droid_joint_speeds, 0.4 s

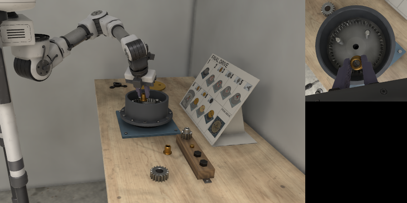R joints -28 111 87 126 89 101 -138, 621 -164 153, 34 30 -89, 66 -75 0, 22. Torso joints 640. Base. Camera 67 -1140 574, 48 79 -37, 86 -51 4

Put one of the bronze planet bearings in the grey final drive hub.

[0.03, -0.07, 0.15, 0.03, 0.12, -0.07, -0.06, 0.90, 0.000, 0.000, 0.000, 0.000]
